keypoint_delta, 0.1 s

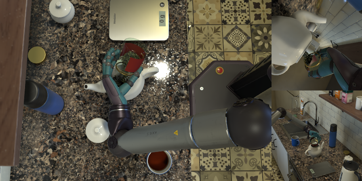R -27 841 233, 54 9 83, -84 3 54, 68, tips 20 11 128, 25 94 127, 1 94 131, -13 107 122, -28 104 102. Camera 1022, -1 98 18, 100 1 0

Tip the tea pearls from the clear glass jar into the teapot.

R497515495488471509513470493t500533495i500484501m500488500r500500500
